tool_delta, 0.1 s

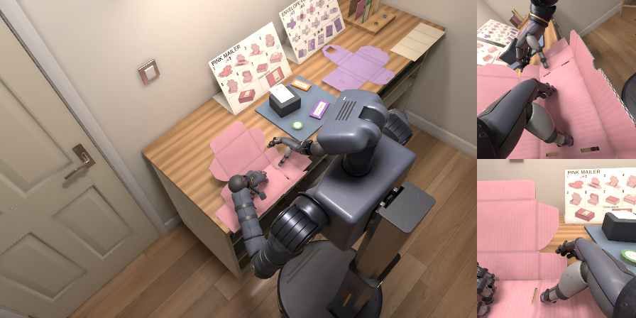R 28 1331 943, -66 74 -13, -41 -22 88, 87, tips 15 -4 125, 21 97 126, 4 100 125, -13 101 122, -28 101 104. L -53 1349 774, 0 100 3, -58 2 -82, 96, tips 15 7 123, 21 -104 125, 4 -104 125, -12 -104 121, -28 -103 103. Base. Camera 2184, -9 82 57, 99 11 0

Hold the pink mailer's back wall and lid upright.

R529487524500500500497t500503500i500499500m500497500r500496500l500499501 L501504508497501500485t499498501i500500500m500507501r500500500l500500500 B500500500
